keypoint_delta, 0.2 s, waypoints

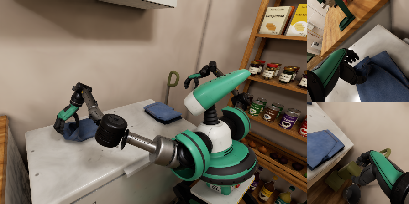R 306 379 1057, -4 100 5, -81 -6 58, 46, tips 14 16 124, 21 77 126, 4 78 126, -12 78 122, -27 80 109. L -405 501 659, 6 100 4, 77 -7 63, 64, tips 15 -7 125, 21 -86 125, 4 -87 125, -13 -86 122, -28 -89 109. Base. Camera 1420, 3 44 90, 100 -8 0

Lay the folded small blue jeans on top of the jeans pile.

R500500500504500497496500503t500500500i500500500m500500500r500500500l500500500 L498499499503501503496501497t500500500i500500500m500500500r500500499l500500500 B500500500
